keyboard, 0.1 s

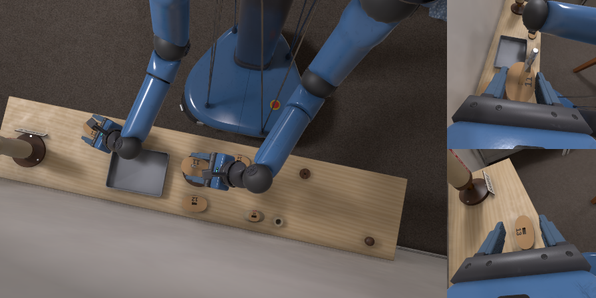R -427 1317 181, -69 65 33, 43 0 90, 68. L -82 1161 50, -75 64 16, 21 0 98, 55. Base. Camera 1389, 0 100 9, 100 0 0

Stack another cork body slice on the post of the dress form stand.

L> a1 f1 z12
